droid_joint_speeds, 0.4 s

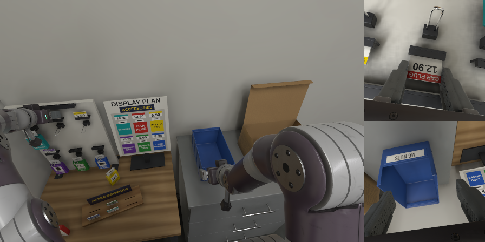R joints 0 -15 40 137 0 -19 0, 371 -187 1049, 61 0 -80, 0 100 0, 94. L joints 32 42 -6 86 -107 -27 89, 646 443 1170, 81 0 -59, 0 100 -1, 49. Torso joints 768. Base. Camera 25 -10 1649, 73 -10 -68, -14 -99 0

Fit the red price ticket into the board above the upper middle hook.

[0.00, 0.00, 0.00, 0.00, 0.00, 0.00, 0.00, 0.00, -0.06, 0.23, -0.18, -0.37, -1.22, -0.26, 1.22, 0.50, 0.000, 0.000, 0.000, 0.000]
